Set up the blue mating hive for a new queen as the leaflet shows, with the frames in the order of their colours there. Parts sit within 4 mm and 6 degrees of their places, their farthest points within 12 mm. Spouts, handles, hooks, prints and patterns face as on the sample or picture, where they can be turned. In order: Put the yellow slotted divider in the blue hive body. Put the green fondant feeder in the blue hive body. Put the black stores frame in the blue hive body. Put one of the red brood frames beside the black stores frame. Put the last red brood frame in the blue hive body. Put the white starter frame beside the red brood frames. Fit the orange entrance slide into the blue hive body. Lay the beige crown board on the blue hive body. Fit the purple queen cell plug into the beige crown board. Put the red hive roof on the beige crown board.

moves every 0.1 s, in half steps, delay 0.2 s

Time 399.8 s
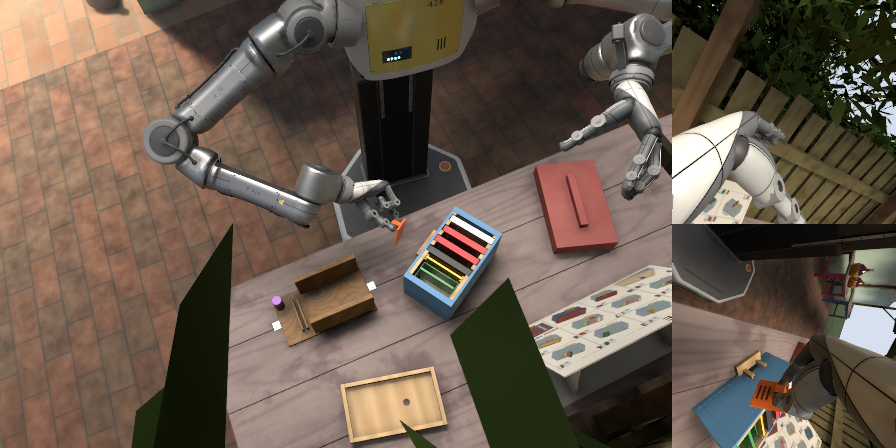C564 R503811401559555440556527579001t517539634i517563636m507549568r489547560e381755429 L583704370426530440440513579104t509510633i525388635m506387635r489387631e664732473

R546530542519524481500
R535544523511516487500
R526550501
R527540485e531524479
R531524479e535516468
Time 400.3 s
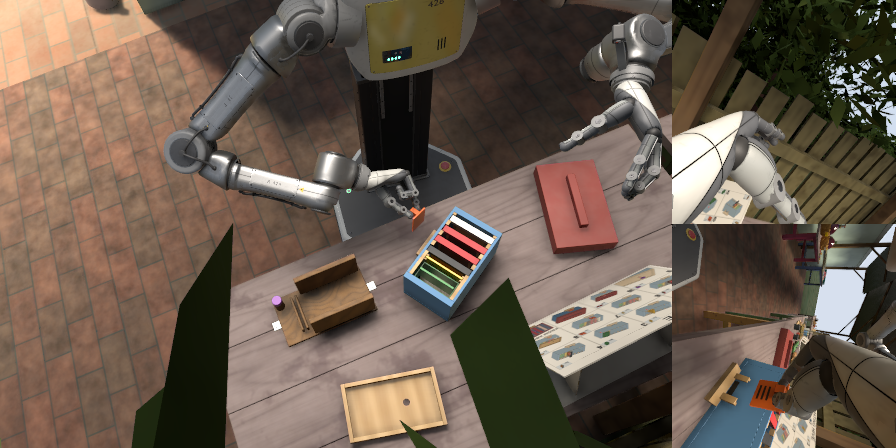C564 R514818410555554436574505567001t517539634i517563636m507549568r489547560e386773435 L583704370426530440440513579104t509510633i525388635m506387635r489387631e664732473

R531512477e533516473
R527506481e529516479
R518502489e519510487
Re508502494
hold
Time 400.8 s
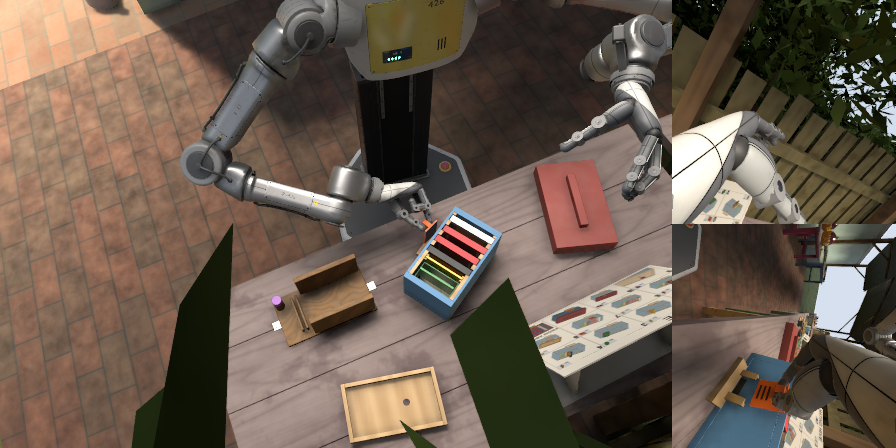C564 R521825405555554436574504567001t517539634i517563636m507549568r489547560e394778430 L583704369426530440440513579104t509510633i525388635m506387635r489387631e664732473

hold
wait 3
R498498502
hold
hold
hold
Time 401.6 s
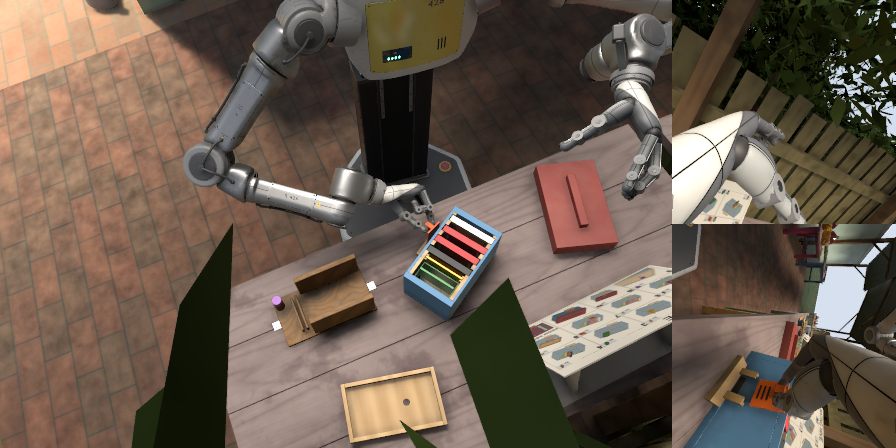C564 R522825404555554436574504567001t517539634i517563636m507549568r489547560e394779430 L583704370426530440440513579104t509510633i525388635m506387635r489387631e664732473

R500500502502496498500
R500500500502492498500
R500502498500492498500
R502502498500492498500
R502502500500492500500
R502500500500494500500e504506500
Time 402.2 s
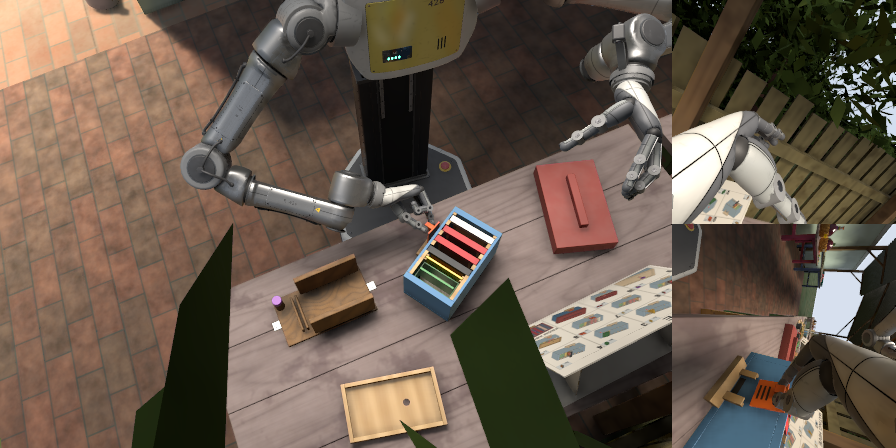C564 R522825404558554439571503570001t517539634i517563636m507549568r489547560e395774425 L583704370426530439440513579104t509510633i525388635m506387635r489387631e664732473

R504504500500496498500e504512504
R504508500e506514504
R506510502e508516504
R504512506e508518510
R500514504504500498500e503530526
